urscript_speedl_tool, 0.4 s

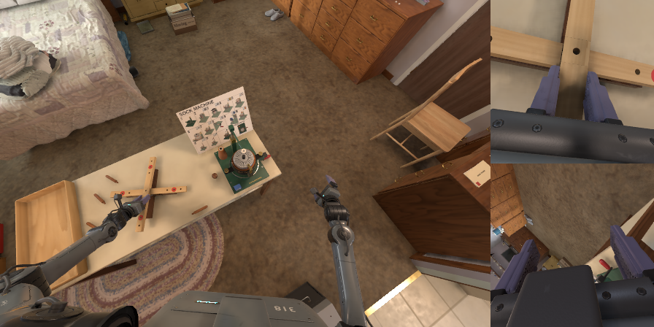R 387 809 195, 17 69 71, -38 71 -59, 94. L -570 936 156, 5 76 65, 99 -13 8, 33. Base. Camera 1013, 0 93 36, 100 0 0

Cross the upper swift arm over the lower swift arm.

speedl(in_tool([0.000, 0.000, 0.000, 0.00, 0.00, 0.00]), a=5) # right
rq_move(0) # right
speedl(in_tool([0.002, -0.003, 0.004, 0.00, 0.00, 0.00]), a=5) # left
rq_move(255) # left
set_base([0.000, 0.000, 0.000])
